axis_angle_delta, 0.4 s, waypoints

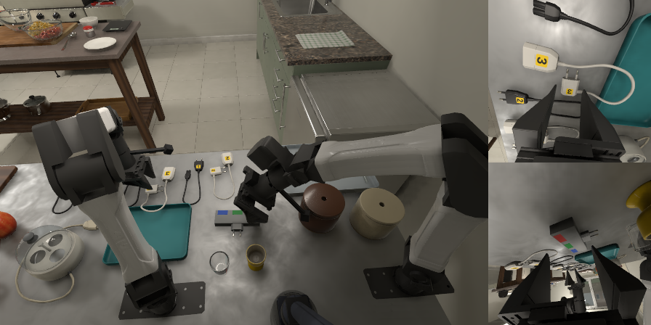R 257 64 59, 13 60 -79, -96 27 5, 75. L 394 382 46, -3 -4 -100, -100 0 3, 45. Camera -93 99 640, 67 -3 -74, -7 -100 -3

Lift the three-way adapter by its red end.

right position: 0.0 0.1 -0.2; rotation: 0.83 -0.54 0.16 0.5
left position: 0.1 0.0 0.0; rotation: 0.25 -0.56 0.79 0.5
